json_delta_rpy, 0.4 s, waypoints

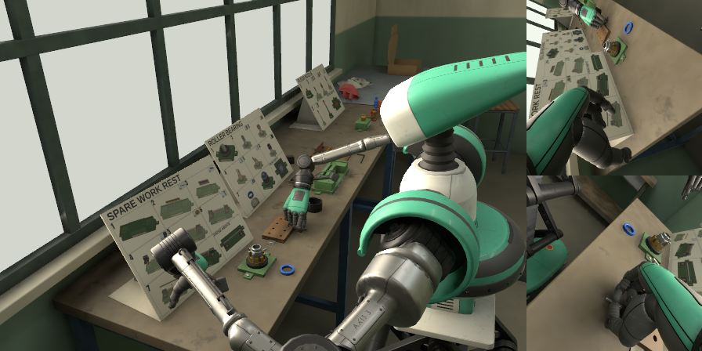R 436 -278 -5, -2 5 -100, -8 99 5, 0, tips 17 37 106, 19 53 108, 7 45 65, -10 42 57, -22 41 52. L 496 283 147, 42 6 -91, -2 100 6, 39, tips 15 -10 125, 15 -83 126, 6 -44 74, -10 -40 66, -22 -39 59. Base. Camera -14 896 782, 40 -81 -42, -90 -43 -3

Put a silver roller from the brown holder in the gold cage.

{"right": {"position": {"x": 0.0, "y": 0.0, "z": 10.0}, "rotation": {"roll": 0.0, "pitch": -0.2, "yaw": 0.1}, "thumb": {"thumb_x": 0.2, "thumb_y": 2.7, "thumb_z": -0.5}, "index": {"index_x": 0.7, "index_y": -2.9, "index_z": -2.0}, "middle": {"middle_x": 0.0, "middle_y": -0.3, "middle_z": 0.2}, "ring": {"ring_x": 0.7, "ring_y": -0.6, "ring_z": 0.6}, "little": {"little_x": 0.6, "little_y": -0.4, "little_z": 0.0}}, "left": {"position": {"x": -0.2, "y": -0.2, "z": 0.5}, "thumb": {"thumb_x": 0.0, "thumb_y": -0.1, "thumb_z": 0.0}, "index": {"index_x": 0.0, "index_y": -0.7, "index_z": -0.1}, "middle": {"middle_x": 0.0, "middle_y": 0.0, "middle_z": 0.1}, "ring": {"ring_x": -0.1, "ring_y": 0.4, "ring_z": -0.7}, "little": {"little_x": 0.6, "little_y": -0.1, "little_z": -0.6}}, "base": {"forward": 0.2, "left": -0.3, "turn_left": 0.0}}
